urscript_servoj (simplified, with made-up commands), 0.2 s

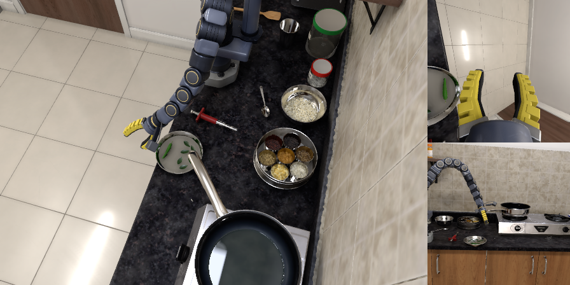R joints 1 12 -12 29 121 -10 69, 441 -113 189, 32 -63 -71, -13 -77 63, 43. Camera 854 233 1097, -45 -13 -89, -27 96 0
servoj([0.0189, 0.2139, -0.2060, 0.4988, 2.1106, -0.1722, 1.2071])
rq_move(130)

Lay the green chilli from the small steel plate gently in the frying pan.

servoj([0.0162, 0.2405, -0.3675, 0.5205, 2.0691, -0.1200, 1.7016])
rq_move(136)
